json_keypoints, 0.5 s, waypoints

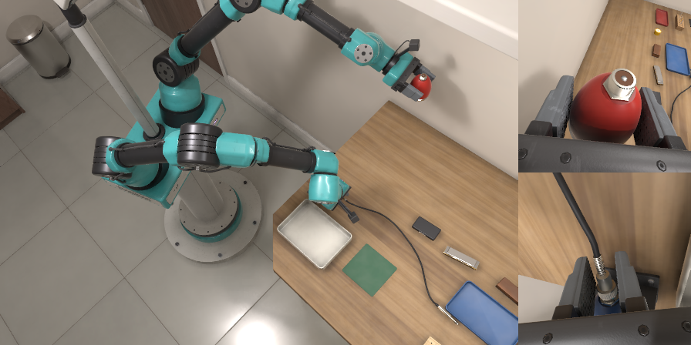R 730 -9 60, 10 38 -92, -33 -86 -40, 24. L 871 279 328, 92 -18 -35, -20 -98 -1, 60. Camera 952 -580 1396, -33 36 -87, 89 42 -16
{"right": {"points": [717.5, -55.1, 170.4, 736.9, 10.0, 69.1, 722.5, -27.8, 51.6]}, "left": {"points": [760.6, 300.8, 370.2, 862.8, 239.6, 327.5, 878.6, 318.3, 328.1]}}

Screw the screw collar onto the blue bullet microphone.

{"right": {"points": [699.9, -105.3, 126.1, 734.9, 2.1, 80.1, 726.3, -20.1, 43.0]}, "left": {"points": [760.5, 300.8, 370.5, 863.7, 244.6, 327.9, 877.5, 313.5, 328.4]}}
